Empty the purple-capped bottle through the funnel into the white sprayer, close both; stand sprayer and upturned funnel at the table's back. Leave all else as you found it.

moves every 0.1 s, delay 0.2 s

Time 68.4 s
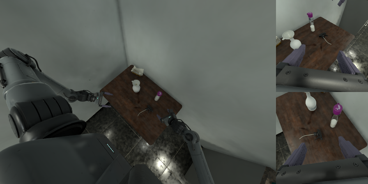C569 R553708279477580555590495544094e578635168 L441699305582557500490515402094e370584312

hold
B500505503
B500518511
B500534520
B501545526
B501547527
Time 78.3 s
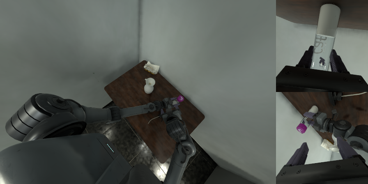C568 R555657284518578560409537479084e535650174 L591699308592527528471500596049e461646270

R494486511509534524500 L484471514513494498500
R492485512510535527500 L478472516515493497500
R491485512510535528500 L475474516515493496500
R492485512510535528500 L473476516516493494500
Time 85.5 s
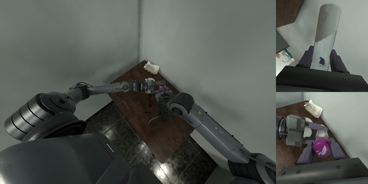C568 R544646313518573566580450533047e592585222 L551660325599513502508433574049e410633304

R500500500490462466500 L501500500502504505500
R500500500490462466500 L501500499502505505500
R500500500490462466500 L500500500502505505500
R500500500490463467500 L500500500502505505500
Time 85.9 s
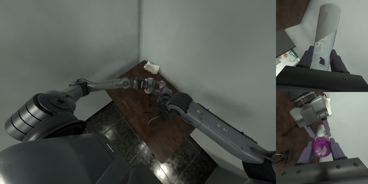C568 R544646313518573566515432571047e592572225 L551660325598520494518433572049e411630309

R500500500491468470500 L500501499502505505500
R500499500493474475500 L500501499502505505500
R499498500496483485500 L500500499502505505500
R499496498498491493500 L500501499502504505500
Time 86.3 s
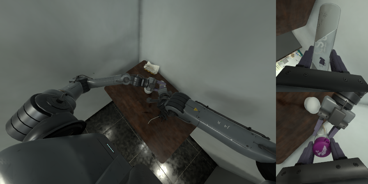C568 R544646312518573566451449571047e589560229 L551661324595527487528433568049e413627314

R499496498499497497500 L500501500
hold
hold
L500501500501500500500
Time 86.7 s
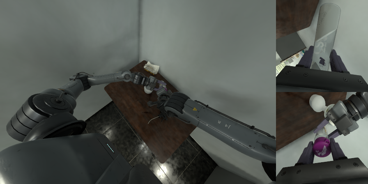C568 R544645312518574565442454568047e588558230 L551661324594531484534434567049e414625316

hold
hold
R498491493
R496483486
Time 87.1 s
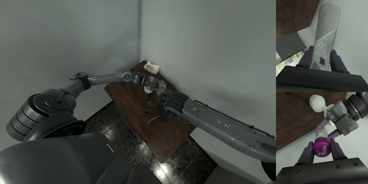C568 R544645312518574565443454568047e588558230 L551661324594531483534434567049e414625316

R496482485 L501500500
R497486488 L501499503
R496493491501500501500 L499498517502498499500
R495498493502501502500 L496498533504496497500
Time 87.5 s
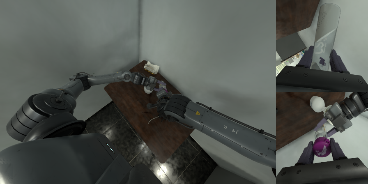C568 R542639306518573566443454568047e589553228 L551661324593532484534433566049e414625316

R494502494 L492499547506494497500
R494503495501501502500 L490502554507492497500
R494503496502502502500 L487505555507492497500
R495504496 L483509553506492498500
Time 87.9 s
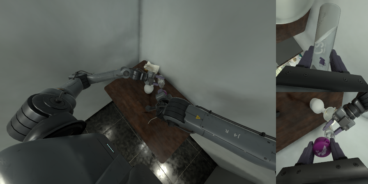C568 R540639303517572567445451567047e590554227 L548661343596529494526427563049e413623318

R494506496501501501500 L480513552507492499500
R494506497501501502500 L478519550508492500500
R495506497 L478525544508491500500
R495506497501500500500 L479529538508491500500
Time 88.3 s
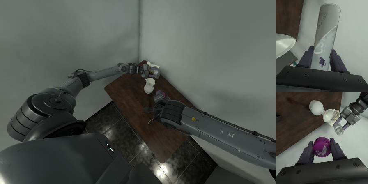C568 R537641301517571568448448567047e589556229 L539667366596527508517420557049e413622318

R495506496502500500500 L483527528507493501500
R495505497 L488521519505495501500
R497503499 L494511510
L499503503501499500500
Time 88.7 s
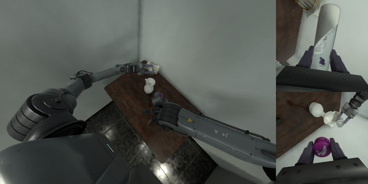C568 R535643300517570569448447566047e588559230 L532678379594526521512415551049e416624317

hold
hold
hold
hold
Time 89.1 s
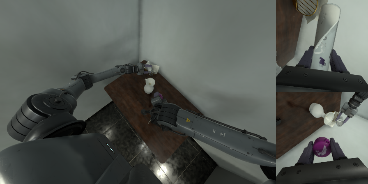C568 R535644300517570569448447566047e588559230 L531679380594526522512414550049e417625317

hold
hold
hold
hold
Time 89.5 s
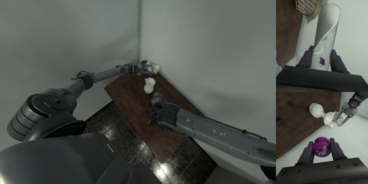C568 R535644300517570569448447566047e588559230 L531679380594526522512414550049e416625317

hold
L500500499505500500500
L500500498509500500500
L500500497510500500500
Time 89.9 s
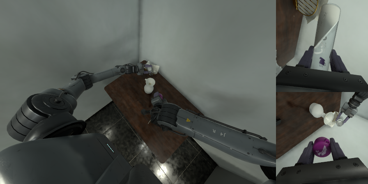C568 R535643300517570569448447566047e588559230 L531679379594525523512413548049e416625317

L500499497510500500500
L500499497510500500500
L500500497509500500500
L500499498508500500500
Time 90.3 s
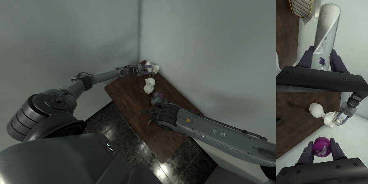C568 R535643300517570569448447566047e588559230 L531679378594522526512407534049e415626315

L501499498508500500500
L500499498507500500500
L500499498507500500500
L500498499506500500500
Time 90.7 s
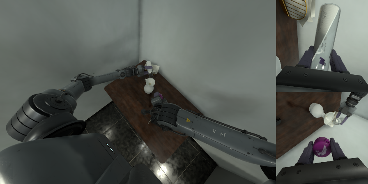C568 R535643300517570569448447566047e588559230 L531679377594519529512404523049e415627314

L500498499505500500500
L500498499505500500500
L500498499504500500500
L500497499504500500500
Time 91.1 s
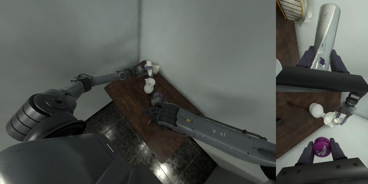C568 R535644300517570569448447566047e588559230 L531678376594517530513402515049e414627313

L500498500503500500500
L500498500503500500500
L501498499503500500500
L501498499503500500500
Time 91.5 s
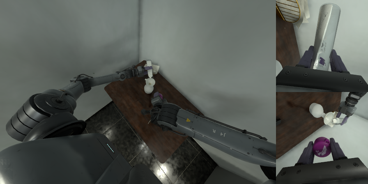C568 R535644300517570569448447566047e588559230 L531677376594516531513401510049e414627313

L500498500
L500498500502500500500
L500498500502500500500
L500499499502500500500
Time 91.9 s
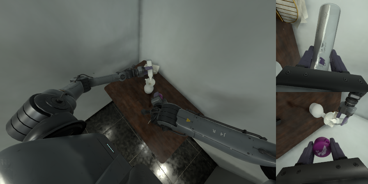C568 R535644300517570569448447566047e588559230 L532677376594515531513401507049e413627313

L500499500
L500499500501500500500
L500498500502500500500
hold
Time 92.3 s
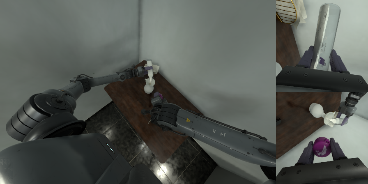C568 R535644300517570569448447566047e588559230 L532676376594514532513401505049e413627313

L500499500501500500500
L500499500501500500500
L500498500502500500500
hold
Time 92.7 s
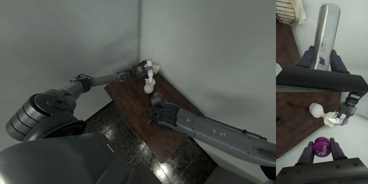C568 R535643300517570569448447566047e588559230 L532676376594514532513401503049e413627313

L500499500501500500500
L500499499501500500500
L500499499501500500500
L500499500501500500500
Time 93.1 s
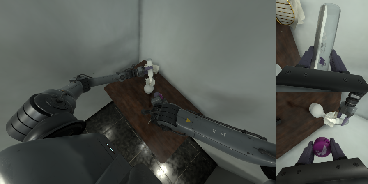C568 R535643300517570569448447566047e588559230 L532675375594513532514401501049e413627313

L500499500502500500500
hold
hold
L500499500501500500500
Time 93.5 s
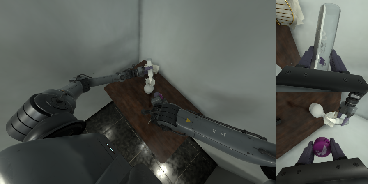C568 R535644300517570569448447566047e588559230 L531675375594513533514401499049e413627313

hold
L500499500501500500500
hold
L500499500501500500500
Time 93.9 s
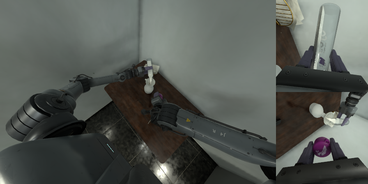C568 R535644300517570569448447566047e588559230 L531675375594512533514401498049e413627313

L500499500
L500499500501500500500
L500499500
L500499500501500500500
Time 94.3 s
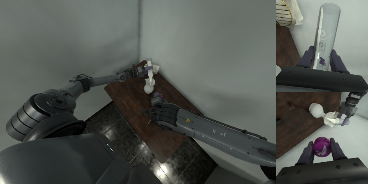C568 R535644300517570569448447566047e588559230 L531675375594512533514401496049e412627313

L500499500502500500500
hold
L500499499501500500500
hold
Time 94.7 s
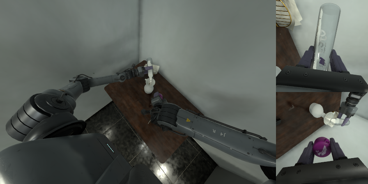C568 R535644300517570569448447566047e588559230 L531674375594511533514401494049e412627313

L500499500501500500500
hold
L500499500501500500500
hold
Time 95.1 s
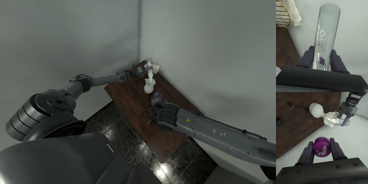C568 R535643300517570569448447566047e588559230 L532674375594511533514401493048e412627313

L500499500501500500500
hold
L500499500501500500500
L500499500502500500500
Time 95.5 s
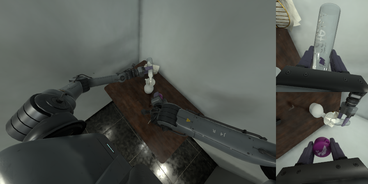C568 R535643300517570569448447566047e588559230 L532673375594510533514401492048e412627313

hold
hold
hold
hold
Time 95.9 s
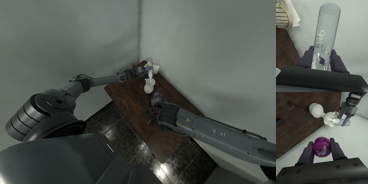C568 R535644300517570569448447566047e588559230 L532673375594510533514401490048e412627313

L500499499501500500500
hold
L500499500501500500500
L500499500
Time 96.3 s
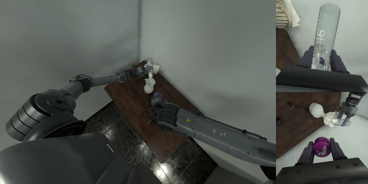C568 R535644300517570569448447566047e588559230 L531673375594510534514402489048e412627313

L500499500501500500500
L500499500502500500500
L500499499
L500499499501500500500
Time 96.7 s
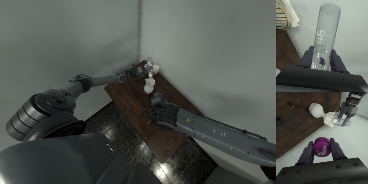C568 R535644300517570569448447566047e588559230 L531673375594509534514402487048e412627313

L500499500502500500500
L500498500
L501498500502500500500
L500498500502500500500
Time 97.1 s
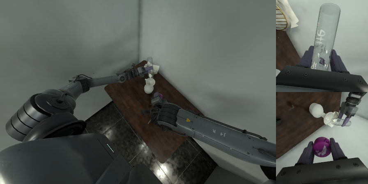C568 R535643300517570569448447566047e588559230 L532672374594508534514402485048e412627313

L500498499503500500500
L500497498504500500500
L500497498504500500500
L500496498505500500500
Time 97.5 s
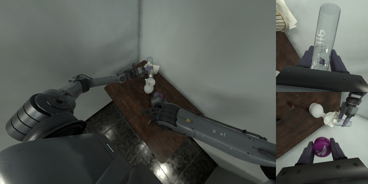C568 R535644300517570569448447566047e588559230 L532671374594507534514403481048e411627313

L500496498506500500500
L500496498506500500500
L500496498505500500500
L500496498505500500500
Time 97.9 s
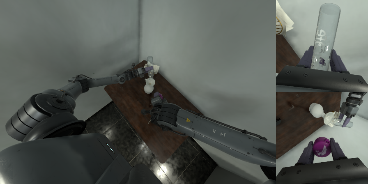C568 R535644300517570569448447566047e588559230 L532670373594504535514405473048e411627312

L500496497505500500500
L500497497505500500500
L500497498504500500500
L500498499502500500500
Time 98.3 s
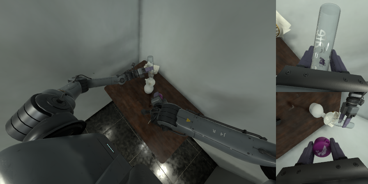C568 R535644300517570569448447566047e588559230 L532668372594502535515407465048e410627312

hold
hold
hold
hold
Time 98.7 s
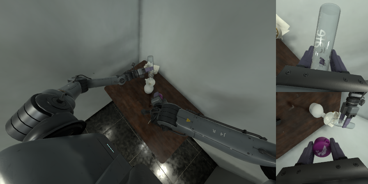C568 R535644300517570569448447566047e588559230 L532667372594501535515408464048e410627312

hold
hold
hold
hold
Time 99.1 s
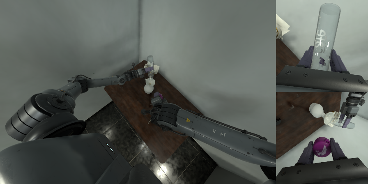C568 R535643300517570569448447566047e588559230 L532668372594501535515408464048e410627312

hold
L500504502494500500500
L500509504487500500500
L500510505485500500500
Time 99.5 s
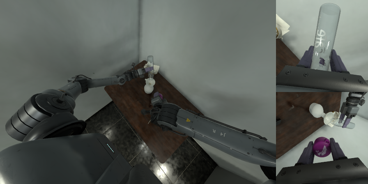C568 R535644300517570569448447566047e588559230 L532668372594502535515407467048e410627312

L500510504484500500500
L500511504483500499500
L500511504483500499500
L500511503482500500500
